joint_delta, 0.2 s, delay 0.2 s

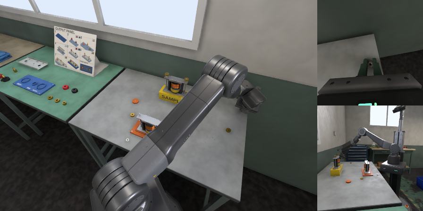R joints 77 71 47 19 32 148, 222 -777 817, 29 -46 -84, -85 -53 0, 14. Torso joints 467. Base. Head -27 47. Camera -99 -40 1508, 61 -31 -73, -45 -89 0

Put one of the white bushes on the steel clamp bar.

R499497504499499502486 B500500500 E501500
